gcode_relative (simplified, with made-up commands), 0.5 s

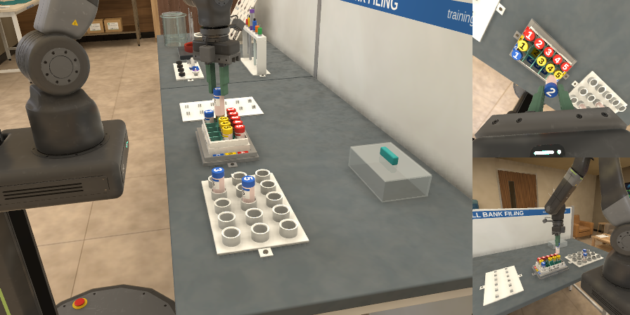R 410 103 186, 0 -1 -100, 71 -70 1, 26. Base. Camera 288 -889 502, 14 88 -46, 98 -18 -3

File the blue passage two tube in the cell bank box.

G91 G1 X-16.8 Y70.4 Z-11.7 A0.0 B0.0 C0.0 S21.3
